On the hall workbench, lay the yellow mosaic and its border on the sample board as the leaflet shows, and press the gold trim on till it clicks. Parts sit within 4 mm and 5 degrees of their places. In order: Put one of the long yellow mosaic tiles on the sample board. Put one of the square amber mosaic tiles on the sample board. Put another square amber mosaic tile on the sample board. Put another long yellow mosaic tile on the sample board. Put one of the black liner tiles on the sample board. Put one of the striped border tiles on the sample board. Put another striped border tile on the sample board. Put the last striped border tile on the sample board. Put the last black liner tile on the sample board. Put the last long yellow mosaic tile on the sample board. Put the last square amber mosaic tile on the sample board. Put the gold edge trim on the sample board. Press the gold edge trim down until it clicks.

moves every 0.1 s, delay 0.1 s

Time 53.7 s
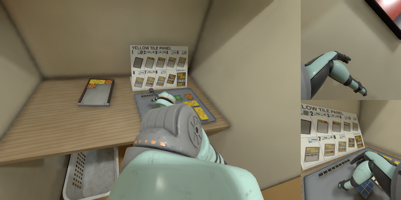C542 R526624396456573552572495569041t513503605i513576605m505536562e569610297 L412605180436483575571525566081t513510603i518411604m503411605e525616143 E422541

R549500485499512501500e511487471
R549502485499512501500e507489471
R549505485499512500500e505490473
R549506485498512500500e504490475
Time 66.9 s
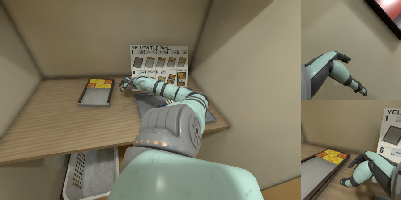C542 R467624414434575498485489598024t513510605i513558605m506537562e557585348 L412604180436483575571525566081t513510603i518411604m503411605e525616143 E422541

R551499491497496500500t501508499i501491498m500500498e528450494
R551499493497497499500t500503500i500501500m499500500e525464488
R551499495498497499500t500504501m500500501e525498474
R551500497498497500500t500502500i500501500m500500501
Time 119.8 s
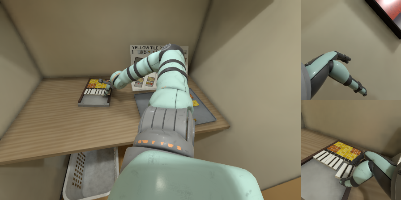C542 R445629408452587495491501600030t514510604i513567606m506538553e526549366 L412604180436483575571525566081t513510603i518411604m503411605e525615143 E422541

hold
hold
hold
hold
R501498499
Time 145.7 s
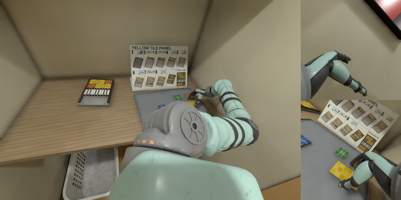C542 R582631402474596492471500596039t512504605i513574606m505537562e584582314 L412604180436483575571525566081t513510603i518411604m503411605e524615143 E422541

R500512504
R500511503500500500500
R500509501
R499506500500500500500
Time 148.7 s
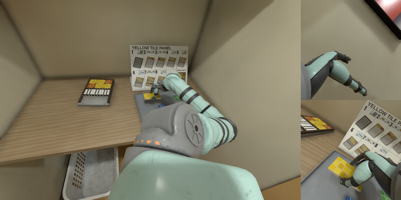C542 R514624400473596494481500598029t513511605i513568605m505537553e576592321 L412604180436483575571525566081t513510603i518411604m503411605e524615142 E422541

R446498496500502500500e475512525
R446497496500502500500e471513525
R446497496500502500500
R446498496500502501500
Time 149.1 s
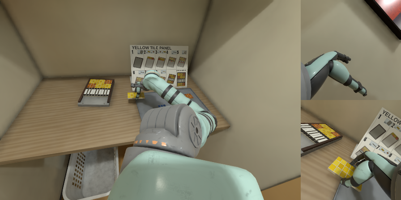C542 R490624399473596495484501599029t513511605i513568605m505537553e565597332 L412604180436483575570525566081t513510603i518411604m503411605e525615142 E422541

R447499496500502501500
R447500496500502500500
R447502496500502500500
R448503496500502500500
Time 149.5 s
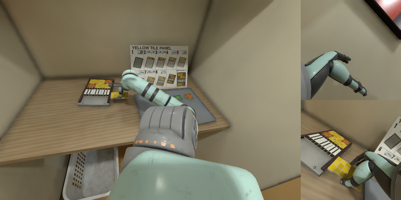C542 R469624398473596496487501599029t513511605i513568605m505537553e548600344 L412604180436483575571525566081t513510603i518411604m503411605e525615142 E422541

R447504495
R447505495500502501500
R450505496
R456504496500501500500
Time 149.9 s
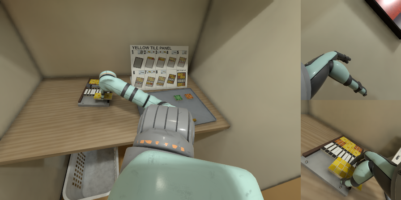C542 R442628397472596497491501600029t513511605i513568605m505537553e528603349 L412605180436483575571525566081t513510603i518411604m503411605e525615142 E422541

R465502496500501500500
R475501497501501501500
R485500497
R495499498
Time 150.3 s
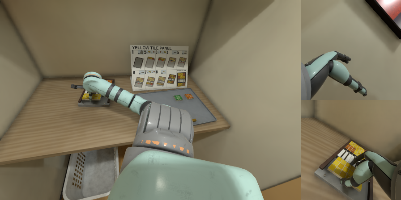C542 R429629396473596498492500600029t513511605i513568605m505537553e512605350 L412605180436483575571525566081t513510603i518411604m503411605e525615142 E422541

hold
Rt503515498m500501499
hold
hold
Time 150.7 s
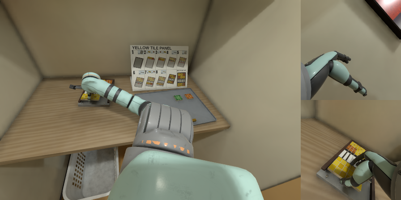C542 R427630396472596498492500600029t514511605i513568605m505538553e510605350 L412605180436483575571525566081t513510603i518411604m503411605e525615142 E422541

hold
R502498499
Rt500515498
R502497499
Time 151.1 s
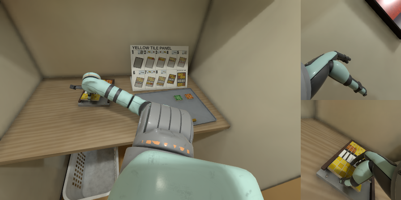C542 R428630396472596498492500600029t515511605i513568605m505538552e511605350 L412605180436483575571525566081t513510603i518411604m503411605e525615142 E422541

R501497499
hold
hold
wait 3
R500501498503499499500
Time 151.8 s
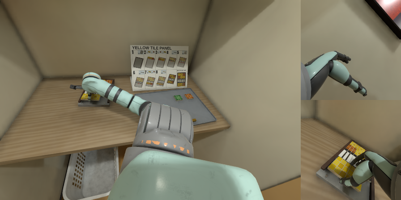C542 R428630396472596498492500600029t514511605i513568605m505538552e511605350 L412605180436483575571525566081t513510603i518411604m503411605e525615142 E422541

R500504496507498498500
R500504496510498499500
R499502496511499500500
R498501496508500501500t499515498
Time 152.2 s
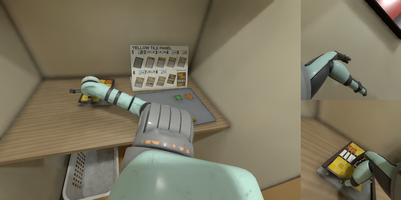C542 R427631395474596504490493599029t514511605i513568605m505538552e512606349 L412605180436483575571525566081t513510603i518411604m503411605e525615142 E422541

R496501497
R497500499501500500500
R498498500
hold
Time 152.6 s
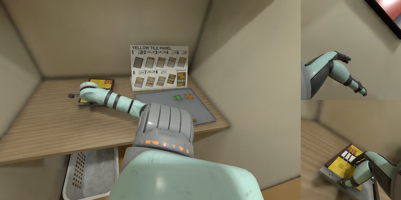C542 R426633395473595513490484598029t512511605i513568605m505538552e512607348 L412605180436483575571525566081t513510603i518411604m503411605e525615142 E422541

hold
R501498499499501500500t502511499i501489499
R501498500499502500500t500504500i500496500
Rt500499500i500501500
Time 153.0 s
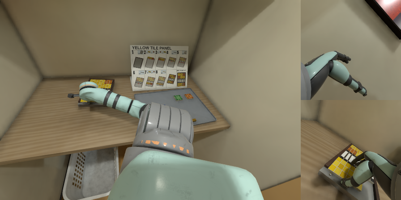C542 R426633395474596513491484598029t512511605i513568605m505538552e511607348 L412605180436483575571525566081t513510603i518411604m503411605e525615142 E422541

R500497501499500500500t499499500i500501500
R501496502t500498500i500502500
R501496502499500500500t500498500i500502500
R501498502t500494500i500505500m500500502
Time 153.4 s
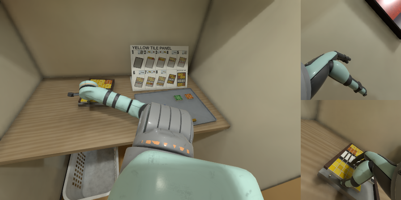C542 R426633395474596512491485599033t512509605i512570605m505538552e511607348 L412605180436483575571525566081t513510603i518411604m503411605e525615142 E422541

R500498503i500505500m500499505
R500498503
R500498503t501499500m500500505
Rm500500505
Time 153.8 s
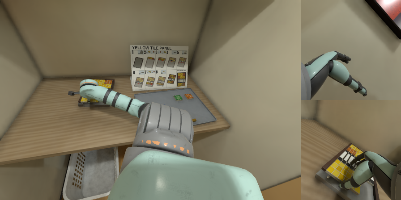C542 R426632397474596511491486599040t512503605i512575605m505537556e510606349 L412605180436483575571525566081t513510603i518411604m503411605e525615142 E422541

hold
Rm500499503
hold
Rt501501500m500500501
hold
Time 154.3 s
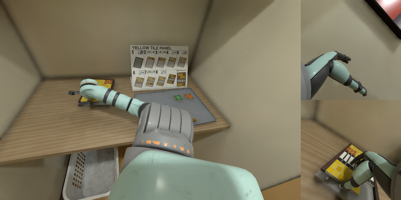C542 R425632397474596511491486599041t513503605i512575605m505536562e510606349 L412605180436483575571525566081t513510603i518411604m503411605e525615142 E422541

R501496499
R506488497500502501500
R514481497501504502500
R530484500501507503500e523502499
R546491503501510504500t499500500e536504495
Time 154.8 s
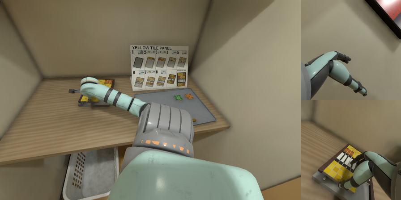C542 R428628397473595513495485599040t513503605i512575605m505537563e512606348 L412605180436483575571525566081t513510603i518411604m503411605e525615142 E422541

R553494505501512504500e539505490
R554495506502513504500e539505487
R554495505502513504500e538504486
R554495505501513504500e536503484
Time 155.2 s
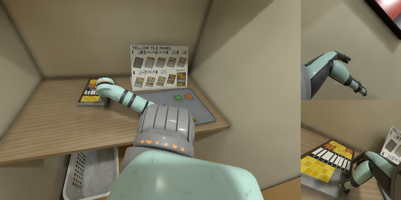C542 R450625399469593519513484598040t512503605i512575605m505537563e529608345 L412605180436483575571525566081t513510603i518411604m503411605e525615142 E422541

R553496506501513504500e534502482
R552496506502513504500e533501481
R553498505502513504500e532500479
R553499505502513504500e531499478
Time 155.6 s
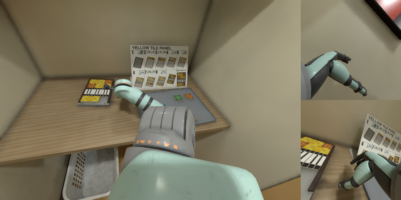C542 R473624402467590527532484593040t512503605i512575605m505537563e545609337 L412604180436483575571525566081t513510603i518411604m503411605e525615142 E422541

R553499506502513504500e528497478
R553499506501513504500e526496477
R552499505501513504500e524496477
R552499505502513504500e522496478
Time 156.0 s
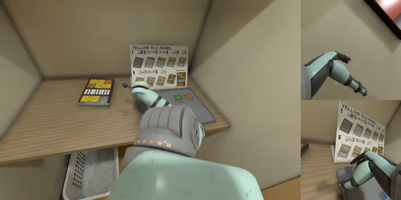C542 R497624405466587536551485585040t512503605i512575605m505537563e558608327 L412605180436483575571525566081t513510603i518411604m503411605e525615142 E422541

R552499505502513504500e520495479
R551499505502513504500e517494479
R551500506502513504500e515494481
R552500506501513504500e513494483
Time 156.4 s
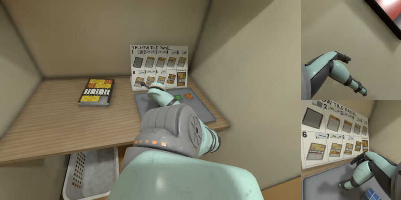C542 R520624408468584544567487573040t512503605i512575605m505537563e568605317 L412604180436483575571525566081t513510603i518411604m503411605e525615142 E422541

R551501505501513504500e511495484
R551503505502513504500e510496484
R551505505502513504500e508497487
R550506505502513505500e506497490
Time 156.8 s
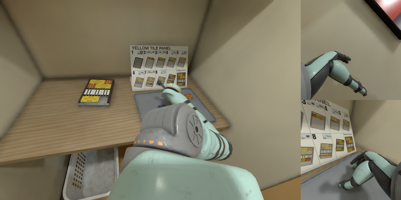C542 R544625411472581552581491558040t512503605i512575605m505537563e573603310 L412605180436483575571525566081t513510603i518411604m503411605e524615142 E422541

R550506506502513504500e505496493
R549506506501512504500
R546505505501511504500
R539504504502510503500
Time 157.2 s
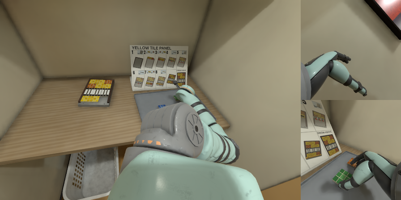C542 R564628413476578558590496543040t512503605i512575605m505537563e576600307 L412604180436483575571525566081t513510603i518411604m503411605e524615142 E422541

R528503503501508502500
R519501502500506501500
R509500501
hold
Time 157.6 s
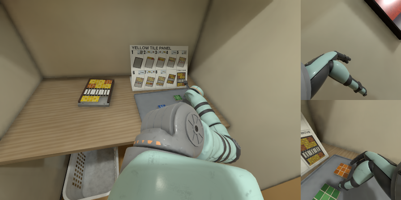C542 R580630415480576562595500531040t512503605i512575605m505537563e576600307 L412604180436483575571525566081t513510603i518411604m503411605e524615142 E422541

R499498499
hold
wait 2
R498498500
R497498500
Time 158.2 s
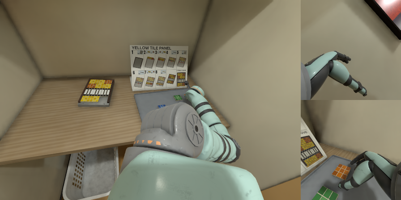C542 R582630415481576562596500529040t512503605i512575605m505537563e576600307 L412604180436483575571525566081t513510603i518411604m503411605e524615142 E422541

hold
hold
hold
R500503508501500500500
R502508516e496499515
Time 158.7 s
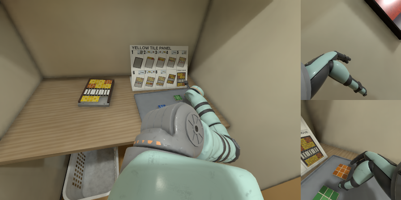C542 R582630415481576562596500529040t512503605i512575605m505537563e576600307 L412604180436483575571525566081t513510603i518411604m503411605e524615142 E422541

R502511516e495500515
R501511513e494502512
R500510508501500499500e495502508
R499509502
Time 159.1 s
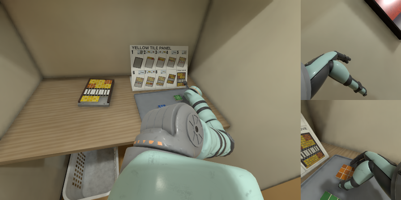C542 R583635422481575563596500529040t512503605i512575605m505537563e573600313 L412604180436483575571525566081t513510603i518411604m503411605e524615142 E422541

R499504499
hold
hold
hold
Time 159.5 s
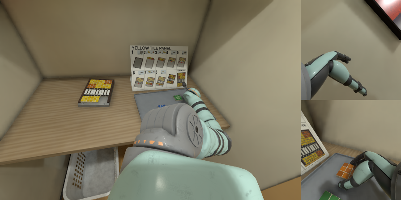C542 R583638423481575563596499529040t513503605i513576605m505537563e572601314 L412605180436483575571525566081t513510603i518411604m503411605e524615143 E422541

Rt499504500i500495500
Rt499510500i500490500
Rt499504500i500496500
Rt499509500i500491500m500500497
Rt500514499i501487499
Rm500500497
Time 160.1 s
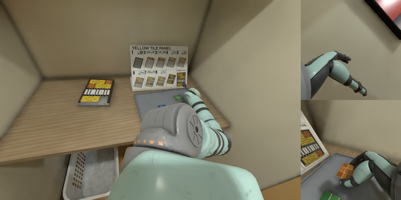C542 R583638423481575563596499529032t514509605i513569606m505537562e572601314 L412605180436483575571525566081t513510603i518411604m503411605e524615143 E422541

R499495500t500514498i501486498m500500497
R499488500
R488482498500497500500t500514498m500500497
R470479493499492499500
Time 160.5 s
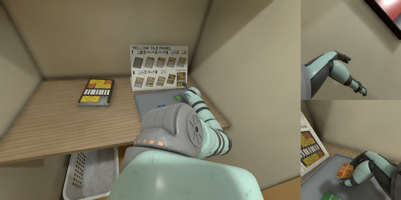C542 R583636423481575563596499529029t513511605i513568606m505537558e573601314 L412605180436483575571525566081t513510603i518411604m503411605e524615142 E422541

R457480491499488498500
R451484491499486498500m500500498e505497495
R448487491499485498500e504496498
R449488491498485499500e502497500
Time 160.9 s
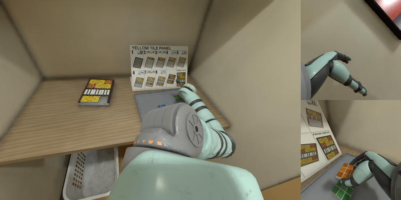C542 R566628420473576559590498544029t513511605i513568606m505537555e575600312 L412604180436483575570525566081t513510603i518411604m503411605e524615143 E422541

R449489490498485499500t501514498m500501498e501497503
R448490490499485498500e500498505
R448492491499485498500
R448495491498485499500
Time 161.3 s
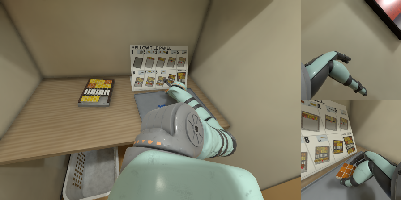C542 R543624415464579550578496563029t513511605i513568606m505538553e575599313 L412604180436483575570525566081t513510603i518411604m503411605e524615142 E422541

R448497491498484499500
R449498490499485499500e494500514
R448498490499485499500e492500516
R448498491499485498500e489500519
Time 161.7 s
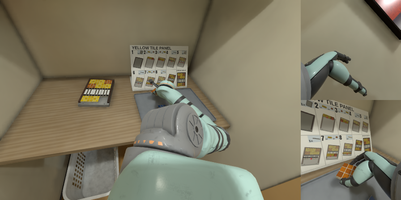C542 R523624412456580540564496577029t513511605i513568606m505538553e572600318 L412604180436483575571525566081t513510603i518411604m503411605e525616142 E422541

R448498491499485498500
R449498491498485498500
R449498491498485499500
R449498490499485499500e482499523
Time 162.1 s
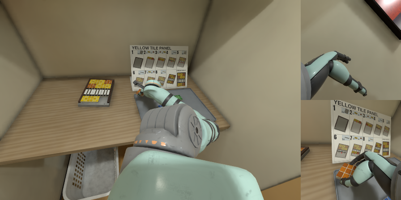C542 R497624407451583527542496591029t513511605i513568606m505538553e566601327 L412605180436483575571525566081t513510603i518411604m503411605e524615142 E422541

R449500490499485498500e480498524
R449503491499485498500e477499523
R449503491499485499500
R449503491498485499500t502514498
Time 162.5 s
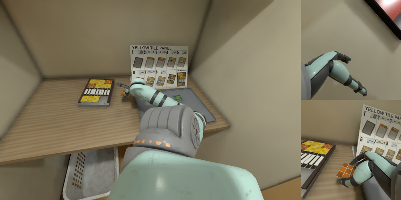C542 R477625403449584515523496597029t513511605i513568606m505538553e556601337 L412604180436483575571525566081t513510603i518411604m503411605e525615142 E422541

R452504491498486499500
R457503492499488499500
R465502493499490499500
R475501495499492499500
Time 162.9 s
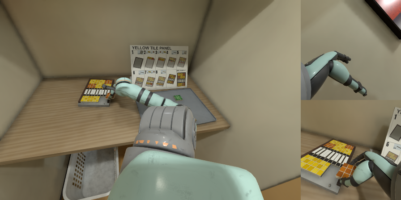C542 R455628399449586502501498600029t514511605i513568606m505538553e543601345 L412605180436483575571525566081t513510603i518411604m503411605e525615142 E422541

R486500497500495500500
R495498498
hold
hold
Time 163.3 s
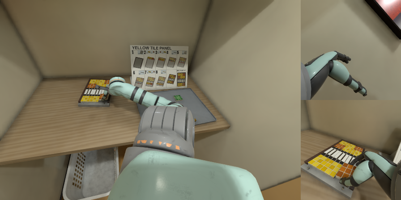C542 R446629397450587497491499600029t514511605i513568606m505538553e539601348 L412605180436483575571525566081t513510603i518411604m503411605e525615142 E422541

hold
hold
hold
R501499499
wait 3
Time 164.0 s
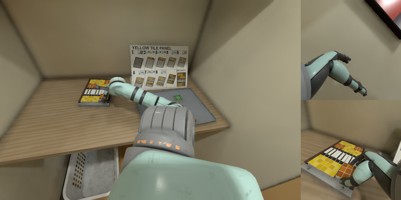C542 R446629397450586497491499600029t514511605i513568606m505538553e539601348 L412605180436483575571525566081t513510603i518411604m503411605e525615142 E422541

R500502498
R500505497
R499505498
R499504499e499500501
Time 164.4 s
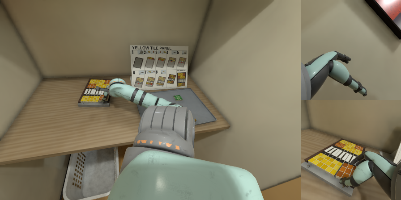C542 R446631397450586496491499600029t514511605i513568606m505538553e539602347 L412605180436483575571525566081t513510603i518411604m503411605e525615142 E422541

R497502499
R495500499
R495499498
R497499498501500501500
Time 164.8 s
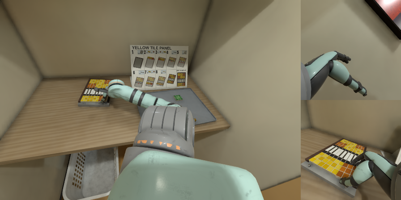C542 R444632396450586497491499600029t514511605i513568606m505538553e538602347 L412604180436483575571525566081t513510603i518411604m503411605e525615142 E422541

R500499499503500505500
R502500498505500510500
R503501497508499513500
R503502497509499513500
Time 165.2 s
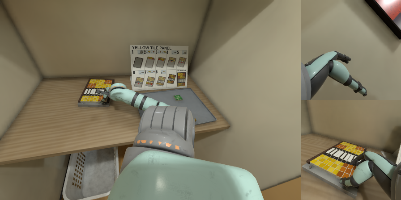C542 R444632396441581501492492599029t514511605i513568606m505538553e539605344 L412604180436483575571525566081t513510603i518411604m503411605e525615142 E422541

R502501498506500508500
R502500499503500503500
hold
hold
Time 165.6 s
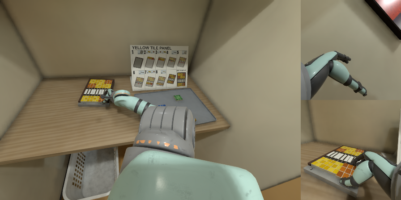C542 R445633396433574507492484598029t514511605i513568606m505538553e542610338 L412604180436483575571525566081t513510603i518411604m503411605e525615142 E422541

hold
Rt500507499i500493499
R500498500t499500500i500499500
R500498501499500500500t500499500i500501500
R500497502t500499500i500502500
R500497502499500500500t500498500i500502500
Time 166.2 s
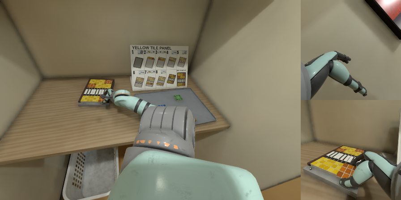C542 R445633396433574506492484598032t514509605i513569605m505538553e542609338 L412604180436483575571525566081t513510603i518411604m503411605e525615142 E422541

R500497501t500498500i500503500
R500497502499500500500t500494500i500505500m500499504
R499498503m500500505
R499499503t499496500m500500505
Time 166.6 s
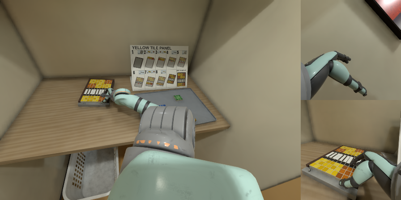C542 R445633397433574505492486599036t514507605i513573605m505537554e542608339 L412604180436483575571525566081t513510603i518411604m503411605e525615142 E422541

R500499503m500500505
Rm500499504
Rm500499503
R500498499m500500502
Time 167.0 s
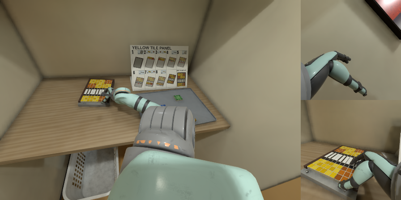C542 R444633399433574505492486599041t513502605i513575605m505537560e542608340 L412604180436483575571525566081t513510603i518411604m503411605e525615142 E422541

hold
Rt500501500
hold
R501497499t500502500i500498500
R504488496t500507500i500492500
R511481492500499499500t500511500i500488500
